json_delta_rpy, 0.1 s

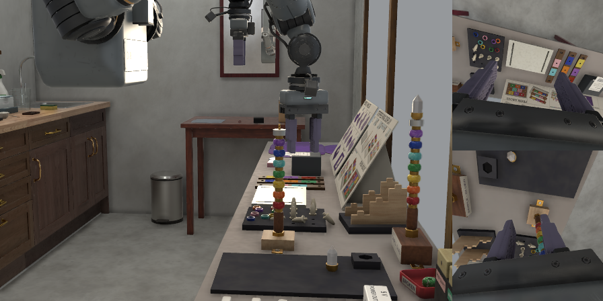R 466 -64 1051, 0 0 -100, -95 -31 0, 42. L 295 445 1233, 0 0 -100, 0 100 0, 94. Base. Camera 409 -1334 1242, -9 98 -15, 100 9 0

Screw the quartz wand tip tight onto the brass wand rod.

{"right": {"position": {"x": 7.3, "y": -12.0, "z": -19.0}, "rotation": {"roll": 0.0, "pitch": 0.1, "yaw": 10.2}}}
